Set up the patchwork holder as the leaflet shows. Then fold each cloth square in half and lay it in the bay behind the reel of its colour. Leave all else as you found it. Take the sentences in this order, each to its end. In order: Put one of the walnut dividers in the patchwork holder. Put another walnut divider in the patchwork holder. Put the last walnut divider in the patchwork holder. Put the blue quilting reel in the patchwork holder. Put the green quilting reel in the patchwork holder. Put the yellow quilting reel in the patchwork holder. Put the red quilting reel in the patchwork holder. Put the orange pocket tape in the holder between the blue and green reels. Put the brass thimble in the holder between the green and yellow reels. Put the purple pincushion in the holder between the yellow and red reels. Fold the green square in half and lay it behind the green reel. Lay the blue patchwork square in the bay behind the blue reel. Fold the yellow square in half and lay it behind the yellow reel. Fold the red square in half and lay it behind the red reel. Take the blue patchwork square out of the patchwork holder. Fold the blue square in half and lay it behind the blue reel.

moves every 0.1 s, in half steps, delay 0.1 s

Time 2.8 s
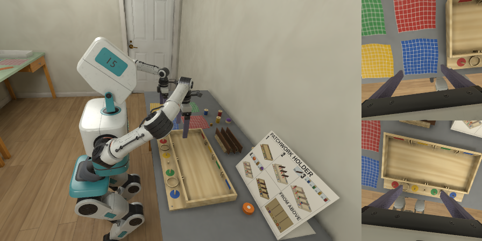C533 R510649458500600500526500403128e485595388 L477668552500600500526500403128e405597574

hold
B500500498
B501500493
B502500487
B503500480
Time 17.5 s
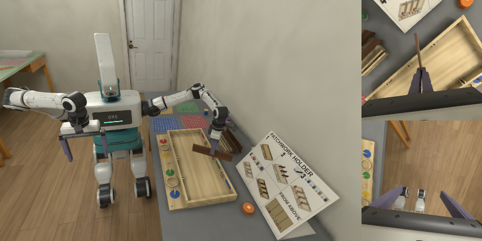C533 R410648396500600500404500472128e339595419 L556679446500600501470501405005e535615519

L474500446498470501500
L474500448500470500500
L475500445499470498500
L475502445497470499500
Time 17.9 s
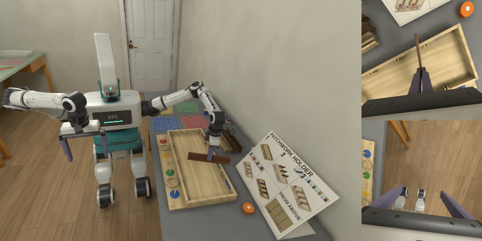C533 R410648396500600500404500472128e339595419 L549679434500600501493501400005e532608508

L474502446498468501500
L474502448500470500500
L479510459500476500500
L485520472498484501500
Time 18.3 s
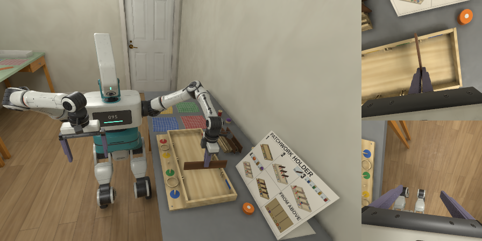C533 R410649396500600500404500472128e339595419 L543680422500600501518501402005e527604494

L493526485498492501500
L498526495
L500518500
hold
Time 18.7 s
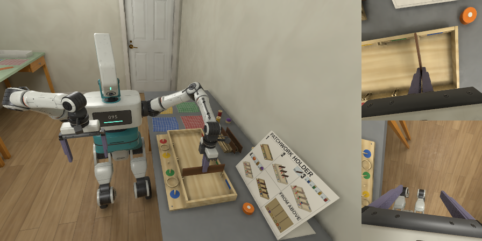C533 R410649396500600500404500472128e339595419 L542685420500600500521500402005e527605492

hold
hold
L500502500
L501504502
L501506502500498500500
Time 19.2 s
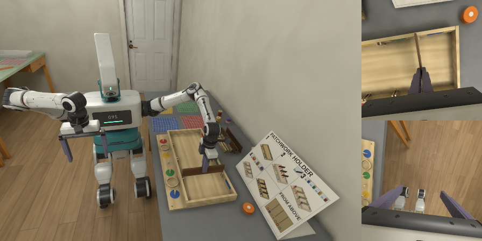C533 R410649396500600500404500472128e339595419 L542686420500600500521500402005e527605492

L503506501
hold
hold
hold
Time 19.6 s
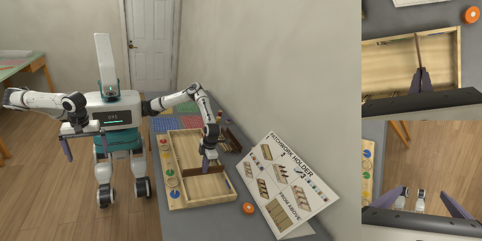C533 R410649396500600500404500472128e339595419 L543687420500600500522500402005e528605492

L501500502
L501502502
L500504500
L500506500
L500508500
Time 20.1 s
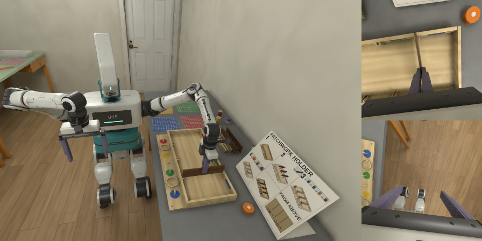C533 R410649396500600500404500472128e339595419 L543688420500600500522500402005e528605493

L500508500
L500508500
L500508500
hold
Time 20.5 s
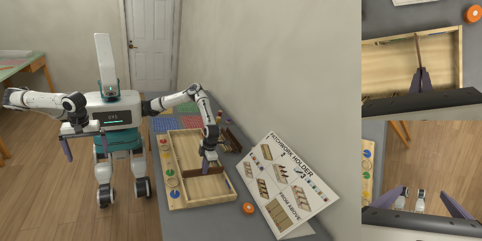C533 R410649396500600500404500472128e339595419 L543689420500600500522500402005e528606492

L500502500
hold
hold
L498506501
L498514501
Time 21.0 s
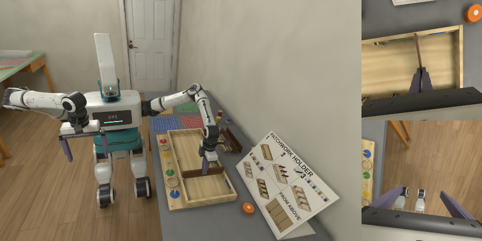C533 R410649396500600500404500472128e339595419 L543690420500600500522500402005e528606492

L501518502
L500518500
L500514500
L500512500
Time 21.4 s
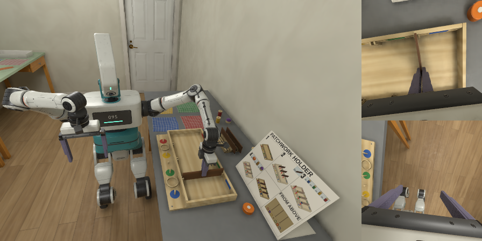C533 R410649396500600500404500472128e339595419 L543694421500600500522500402005e529607492

L500512500
L500510500
L500508500
L500508500
L500510500
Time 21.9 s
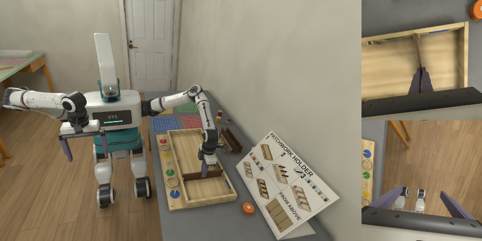C533 R410648396500600500404500472128e339595419 L543696421500600500522500402005e529608492

hold
hold
L500512500
L500516500
L500518500
L500522500
L500524500
L500526500
L500528500
hold
L501530502
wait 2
L500522500
L500516500
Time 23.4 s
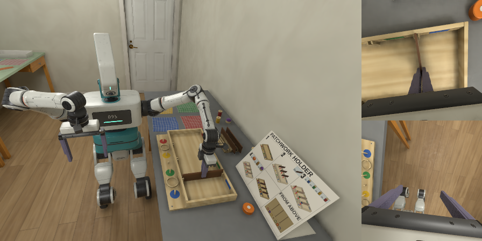C533 R409648396500600500404500472128e339595418 L543696421500600500522500402005e529608491

L500508500
L500504500500500500525
L500502500
hold
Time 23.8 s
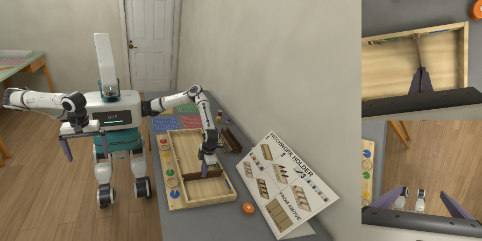C533 R410649396500600500404500472128e339595419 L543696420500600500522500402005e529608491

hold
hold
hold
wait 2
L500478500
